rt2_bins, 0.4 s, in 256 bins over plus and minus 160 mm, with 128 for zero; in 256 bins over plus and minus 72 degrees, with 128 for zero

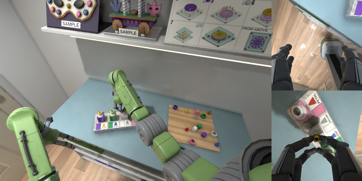R 593 -2 140, -3 0 -100, -81 58 2, 11, tips 19 -13 146, 18 14 146, -18 5 144, -18 -7 144. L 394 334 166, 0 0 -100, 0 -100 0, 126, tips 18 74 147, 18 -74 147, -18 -74 147, -18 74 147. Base. Head -10 45. Camera 109 -13 780, 70 -12 -71, -17 -99 0

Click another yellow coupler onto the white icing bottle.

0 130 128 142 128 128 128 255 128 128 128 128 128 128 128 128 128 128 128 128 129 128 128 128 128 128 0 128 128 128 128 128 128 128 128 128 128 128 128 128 128 128 128 128
